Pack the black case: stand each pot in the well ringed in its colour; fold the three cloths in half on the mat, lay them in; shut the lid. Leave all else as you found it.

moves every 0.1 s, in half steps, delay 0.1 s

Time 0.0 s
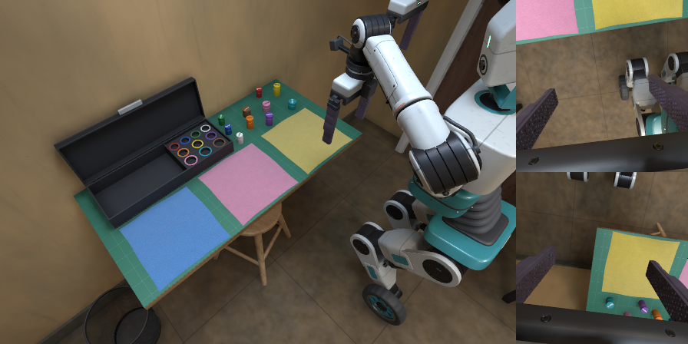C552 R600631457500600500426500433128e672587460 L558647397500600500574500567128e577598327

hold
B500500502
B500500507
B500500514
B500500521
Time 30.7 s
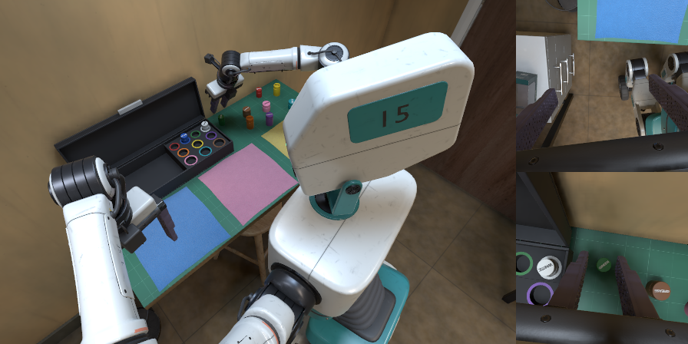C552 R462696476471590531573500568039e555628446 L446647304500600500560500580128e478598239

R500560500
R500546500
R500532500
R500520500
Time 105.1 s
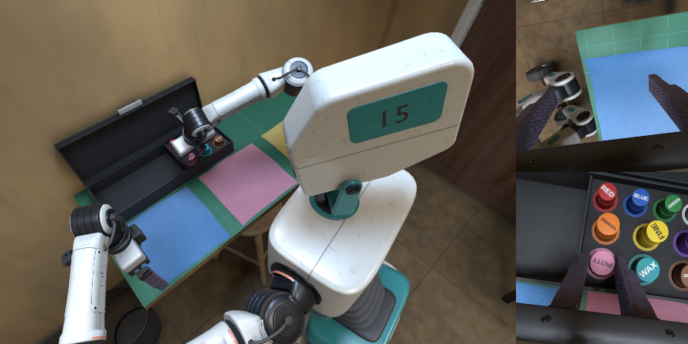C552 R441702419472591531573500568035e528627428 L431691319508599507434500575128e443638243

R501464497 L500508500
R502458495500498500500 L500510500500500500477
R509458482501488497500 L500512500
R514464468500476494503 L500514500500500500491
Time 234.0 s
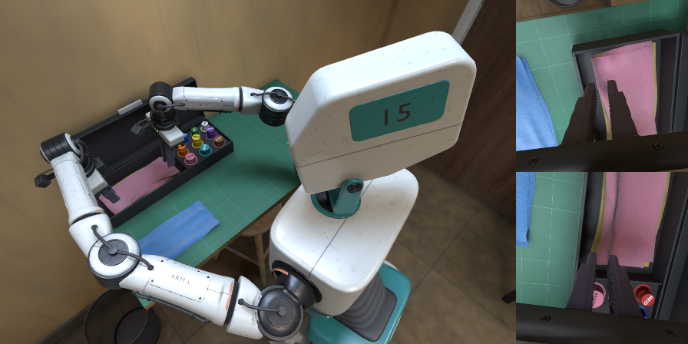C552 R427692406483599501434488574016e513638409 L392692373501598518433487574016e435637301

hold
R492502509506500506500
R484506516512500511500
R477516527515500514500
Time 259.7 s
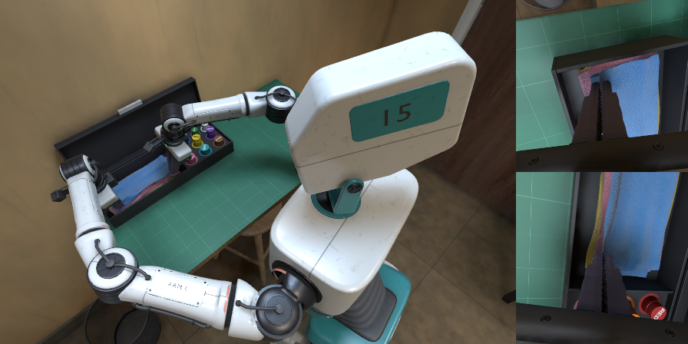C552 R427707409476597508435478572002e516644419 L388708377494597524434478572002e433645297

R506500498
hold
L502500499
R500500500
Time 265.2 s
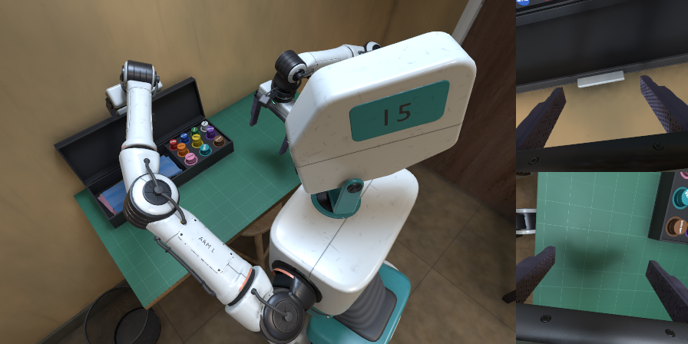C552 R507676417479598505434482573128e583631452 L405649429454571553424499435105e453618322

hold
L499502503
hold
hold
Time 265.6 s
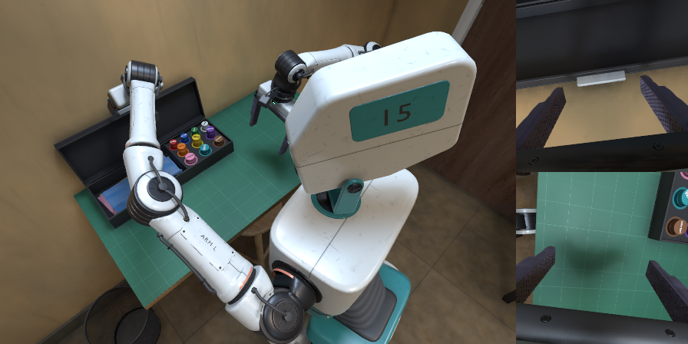C552 R507676417479598505434482573128e582631452 L404650430452571552426500433105e454619324

L498506505500500500496
L491514511
L487522517
L483524518
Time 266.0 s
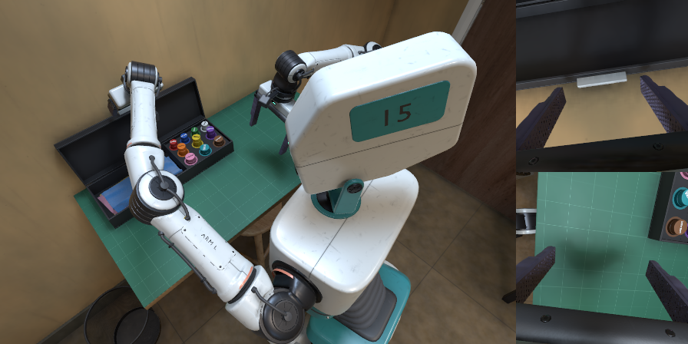C552 R507676417479598505434482573128e582631452 L403652431452571552426500433104e454620325

L485522518
L486520515
L491516511
L492510509
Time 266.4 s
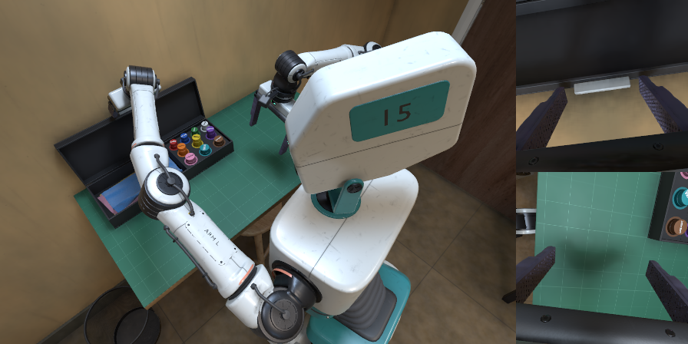C552 R507676417479598505434482573128e582631452 L400656435453571552426500433101e456624330

hold
hold
L500502500
L499502498500500500496
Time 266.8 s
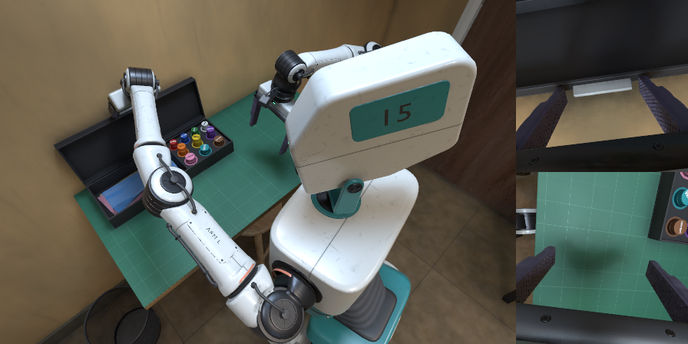C552 R507676417479598505434482573128e582631452 L399658436452571552426500433101e456626332

L500502500
hold
L500502500500500500496
L500502500
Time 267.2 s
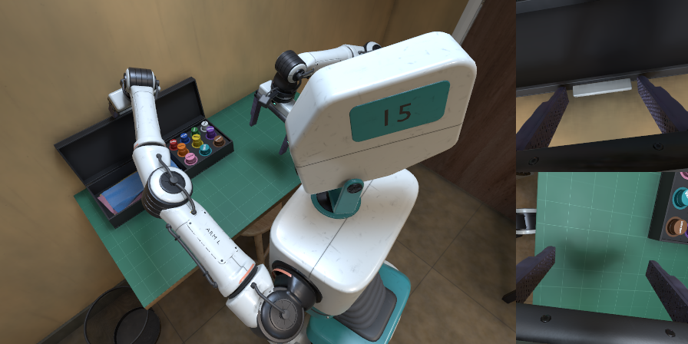C552 R507676417479598505434482573128e582631452 L399658436452571552426500433097e456626332

L498502501500500500496
hold
L500502500500500500496
hold
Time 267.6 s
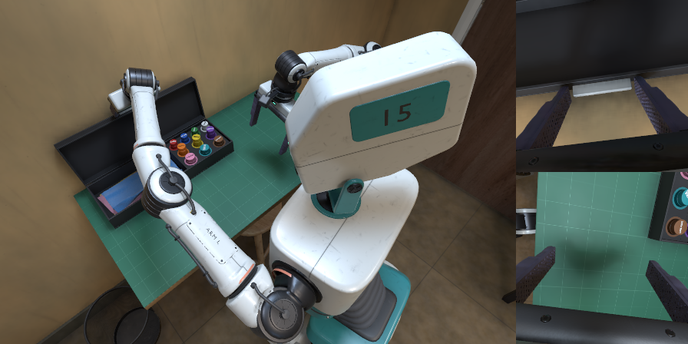C552 R507676417479598505434482573128e582631452 L399658436452570553426500433089e456626331

L499502498499500498496
L500502500
L500502500500500500496
hold
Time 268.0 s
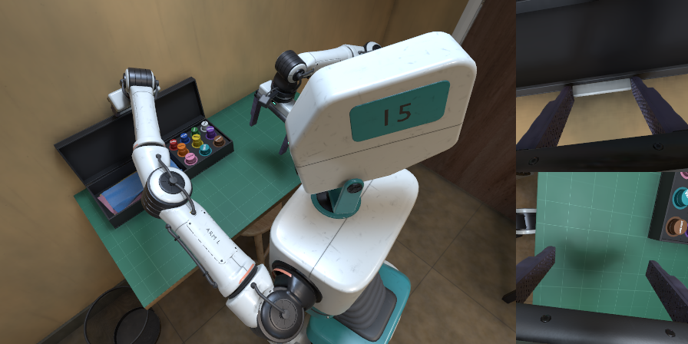C552 R507676417479598505434482573128e582631452 L399658436453571552426500433081e456626332

L500502500500500500496
hold
hold
L503502497
L508500493
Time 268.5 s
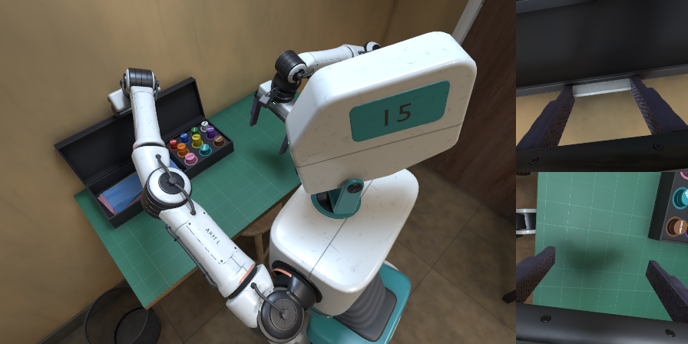C552 R507676417479598505434482573128e582631452 L399658436452570553426500433080e456626331

L513498487501500502500
L517498482501500502500
L522498478503500501500
L525500475503500503500
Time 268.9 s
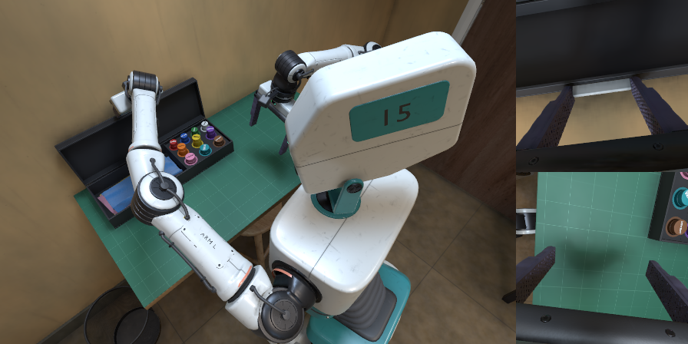C552 R507676417479598505434482573128e582631452 L401657433451569554426500433080e453623325

L528502469503500503500
L531504466503500503500
L534508463503500503500
L536510462503500503500
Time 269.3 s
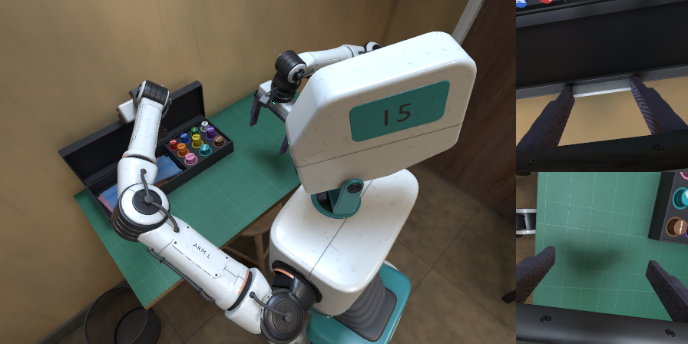C552 R507676417479598504434483573128e583631452 L407657427449565556426500433080e449617315

L537516460503500503500
L537518460503500503500
L536524462503500503500
L534526463504500505500
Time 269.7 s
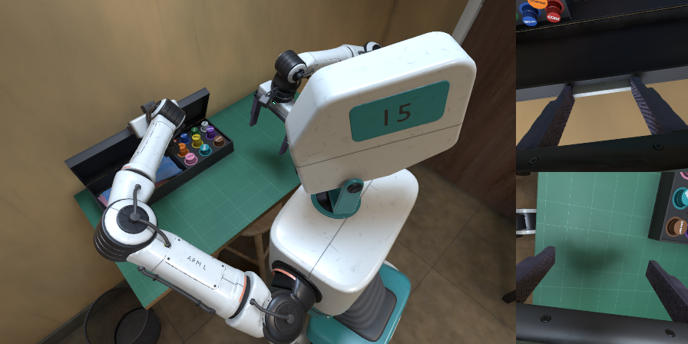C552 R507676417479598504434483573128e583631452 L415660418446560559426500433080e447614304

L533530466504500505500e497492472
L531532466503500503500e496496476
L529536469503500503500e494502481
L526538472504500505500e494508487
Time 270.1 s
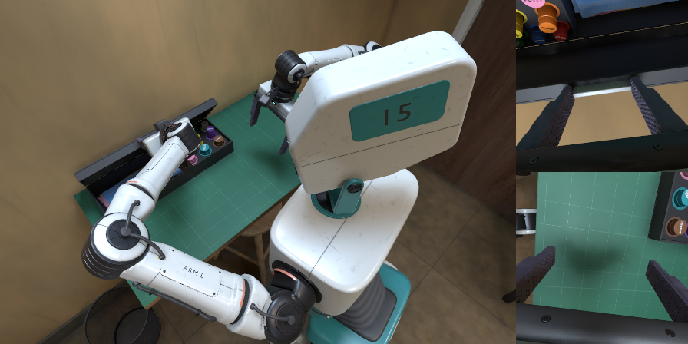C552 R507676417479598504434482573128e583631452 L422666411444555562426500433080e445613297

L523538475504500505500
L518536479503500503500
L516534484503500503500
L514532487503500503500
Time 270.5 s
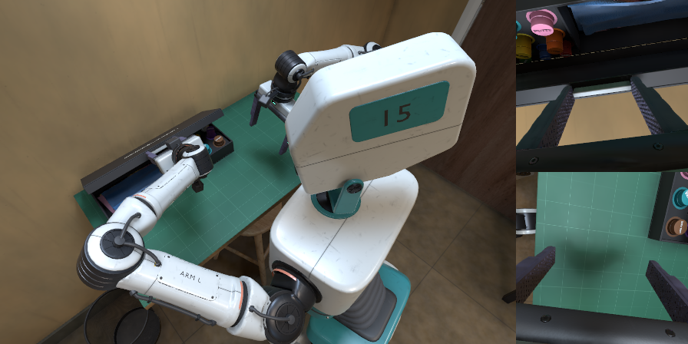C552 R507676417479598504434482573128e582631452 L427673405442551564426500433080e443615294

L509526490
L506520494501500502500
L504512499
L501506502500500500500
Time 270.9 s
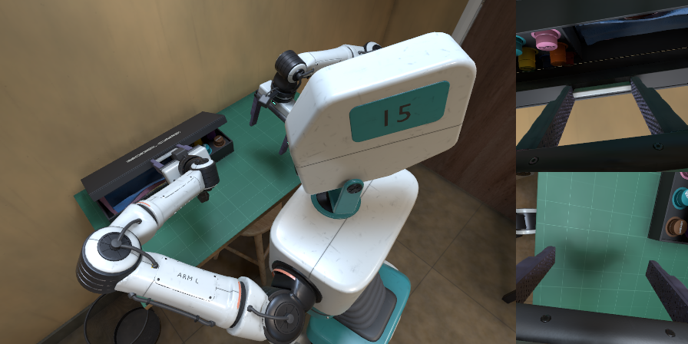C552 R507676417479598505434482573128e582631452 L430679402441548565426500433080e442618294

L499502503
hold
L501502502
L502508499500500500500
L505518496501500502500e498504505
L506526494503500503500e497508510
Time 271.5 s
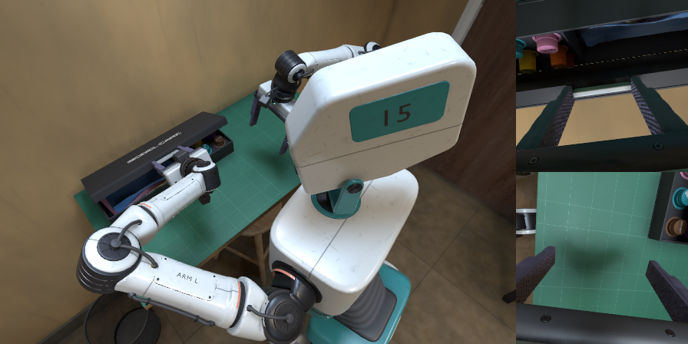C552 R507676417479598505434482573128e582631452 L430680401441548565426500433080e441619294

L508532493503500503500
L508536493503500503500
L506538494503500503500
L505536496503500503500
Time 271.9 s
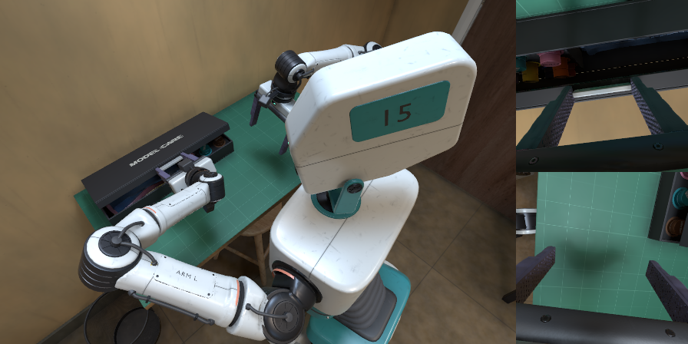C552 R507676417479598505434482573128e582631452 L432686399440545566426500433080e440622296

L503536497503500503500
L504532499503502503500
L502526499503500503500e496520512
L501520502503500503500e498512511
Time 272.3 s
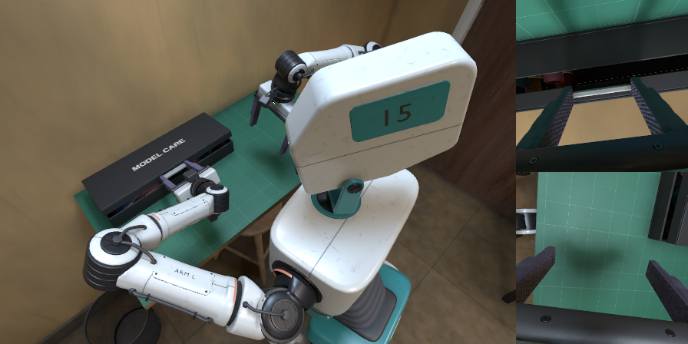C552 R507676417479598505434482573128e582631452 L433694398439541567426500433080e438629299

L501516502
L499512503
L499510503
L499506503
